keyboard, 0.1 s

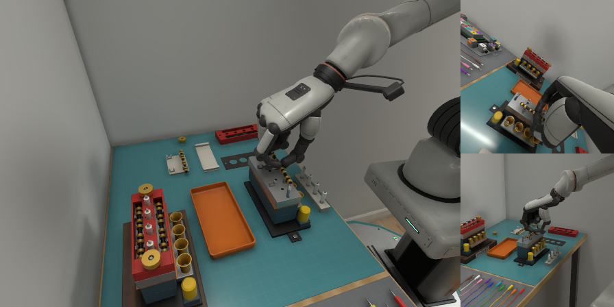R 110 357 437, -8 100 -4, -94 -9 -33, 0, tips 25 56 155, 26 77 157, 9 64 90, -14 61 80, -32 59 73. Base. Camera 462, 1 59 81, 100 -1 0

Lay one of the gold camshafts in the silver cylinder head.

> f2
